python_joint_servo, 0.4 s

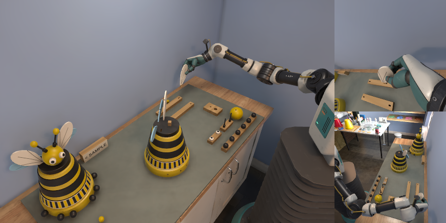R joints 34 60 70 82 -59 45, 574 -570 187, 49 70 -51, 74 -65 -18, 0, tips 15 39 124, 24 54 125, 6 54 125, -10 42 56, -22 41 51. Torso joints 343. Base. Camera 640 701 928, 3 -77 -63, -100 -3 -1
arm.servo_j([0.594, 1.050, 1.215, 1.430, -1.033, 0.786])
arm.gripper.move(0.000)
arm.move_thumb(0.015, 0.039, 0.124)
arm.move_index(0.024, 0.054, 0.125)
arm.move_middle(0.006, 0.054, 0.125)
arm.move_ring(-0.010, 0.042, 0.056)
arm.move_little(-0.022, 0.041, 0.051)
torso.move(0.343)
base.move(0.000, 0.000, 0.000)

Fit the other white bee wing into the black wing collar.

arm.servo_j([0.844, 0.973, 1.267, 1.091, -1.366, 1.105])
arm.move_thumb(0.017, 0.057, 0.116)
arm.move_index(0.022, 0.045, 0.121)
arm.move_middle(0.005, 0.044, 0.120)
arm.move_little(-0.021, 0.040, 0.052)
